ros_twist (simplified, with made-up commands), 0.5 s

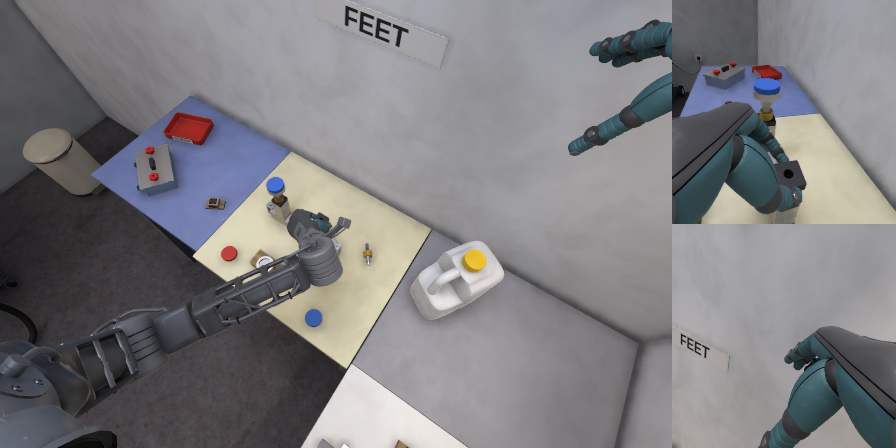R 618 -43 1415, 21 49 -84, 91 22 36, 96, tips 15 -12 123, 21 106 124, 4 106 125, -13 107 122. L 522 289 941, 62 0 -79, -1 -100 0, 17, tips 15 -22 124, 15 -65 125, 6 -44 63, -10 -42 56. Camera 214 35 1674, 39 25 -89, 55 -84 0

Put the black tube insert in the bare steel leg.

right_twist: {linear: {x: 0.000, y: 0.000, z: 0.000}, angular: {x: 0.00, y: 0.00, z: 0.00}}
right_gripper: {position: 0.096}
right_thumb: {thumb_x: 0.000, thumb_y: 0.000, thumb_z: 0.000}
right_index: {index_x: 0.000, index_y: 0.000, index_z: 0.000}
right_middle: {middle_x: 0.000, middle_y: 0.000, middle_z: 0.000}
right_ring: {ring_x: 0.000, ring_y: 0.000, ring_z: 0.000}
left_twist: {linear: {x: -0.001, y: 0.000, z: -0.024}, angular: {x: 0.00, y: 0.00, z: 0.00}}
left_gripper: {position: 0.002}
left_thumb: {thumb_x: 0.000, thumb_y: 0.000, thumb_z: 0.000}
left_index: {index_x: 0.000, index_y: 0.000, index_z: 0.000}
left_middle: {middle_x: 0.000, middle_y: 0.000, middle_z: 0.000}
left_ring: {ring_x: 0.000, ring_y: 0.000, ring_z: 0.000}
